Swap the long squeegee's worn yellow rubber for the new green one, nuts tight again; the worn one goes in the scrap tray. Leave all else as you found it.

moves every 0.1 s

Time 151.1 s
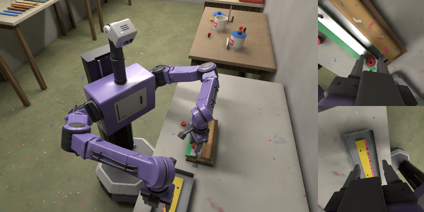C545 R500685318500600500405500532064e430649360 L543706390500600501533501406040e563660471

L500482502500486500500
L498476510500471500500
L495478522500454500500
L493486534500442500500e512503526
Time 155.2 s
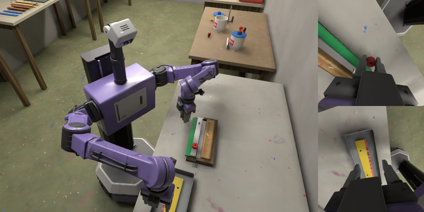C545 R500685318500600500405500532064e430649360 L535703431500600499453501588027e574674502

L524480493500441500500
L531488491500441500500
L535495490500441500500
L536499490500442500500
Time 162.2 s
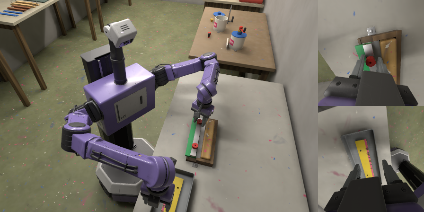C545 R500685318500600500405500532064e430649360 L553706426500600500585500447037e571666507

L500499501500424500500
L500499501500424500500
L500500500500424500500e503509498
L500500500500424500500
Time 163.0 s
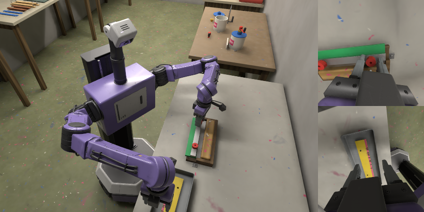C545 R500685318500600500405500532064e430648359 L553705427500600500544500590037e573670506

L500500500500424500500e502510496
L500500500500424500500
L500500500500424500500
L500500500500424500500
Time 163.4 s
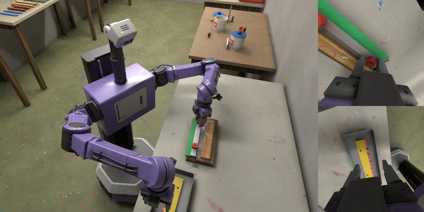C545 R500685318500600500405500532064e430649360 L553705427500600500463500593037e573673505

L499500500500424500500
L499500500500424500500
L500500500500424500500e502512494
L500500500500425500500
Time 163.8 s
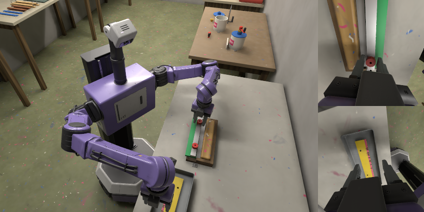C545 R500685318500600500405500532064e430649360 L553705427501600500406501534037e574676504

L500500500500437500500
L500500500500459500500
hold
hold
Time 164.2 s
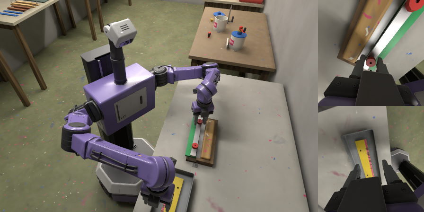C545 R500685318500600500405500532064e430649360 L553705427501600500401501489037e574679502

hold
hold
L500500500500500500463
hold
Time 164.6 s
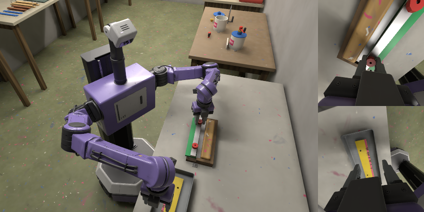C545 R500685318500600500405500532064e430649360 L553705427501600500401501488026e574679502

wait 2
L500500500500504500500
L500500500500524500500
L500500500500546500500
L500500500500564500500
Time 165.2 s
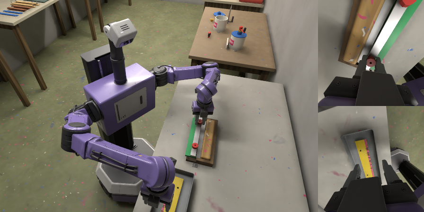C545 R500685318500600500405500532064e430649360 L553705427500600500400500508026e574678503

L500500500500572500500
L500500500500575500500
L500500500500576500500
L500500500500576500500
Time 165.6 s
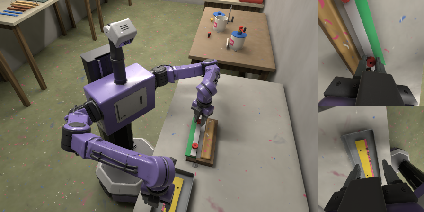C545 R500685318500600500405500532064e430649360 L553705427500600500429500571026e574674504

L500500500500576500500e499494504
L500500500500576500500
L500500500500576500500
L500500500500576500500
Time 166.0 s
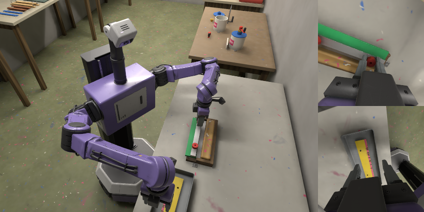C545 R500685318500600500405500532064e430648360 L553705427500600500516500599026e573672505

L500500500500575500500
L500500500500575500500
L500500500500576500500
L500500500500576500500
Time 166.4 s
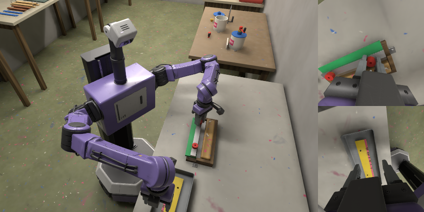C545 R500685318500600500405500532064e430648360 L553705427499600500584500555026e572669506

L500500500500576500500e498494500
L500500499500576500500
L500500499500576500500
L500500499499576500500
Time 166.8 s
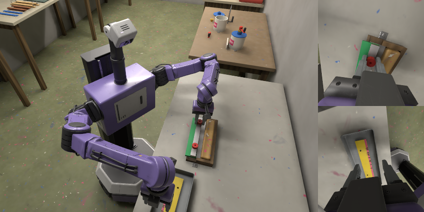C545 R500685318500600500405500532064e430649360 L553706427499600500597501474026e572667507

L500500499499576500500
L499500500499576500500
L499500500499576500500e498495501
L499500500499576500500
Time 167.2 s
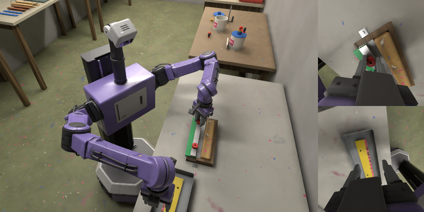C545 R500685318500600500405500532064e430649360 L553706427500600500545500411026e571664507

L499500500500576500500
L499500500500576500500
L499500500499572500500e499498501
L499500500499552500500
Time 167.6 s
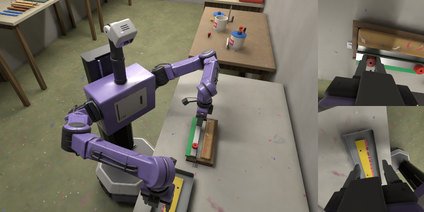C545 R500685318500600500405500532064e430649360 L553706427500600501465500406026e570663508

L500500500499530500500
hold
hold
hold
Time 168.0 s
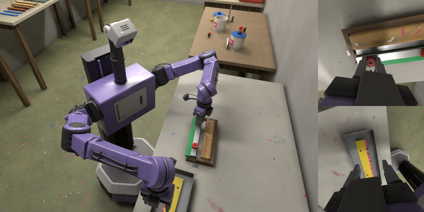C545 R500685318500600500405500532064e430649360 L553706427500600500442500419026e570663508

hold
L500500500500499500510
hold
hold
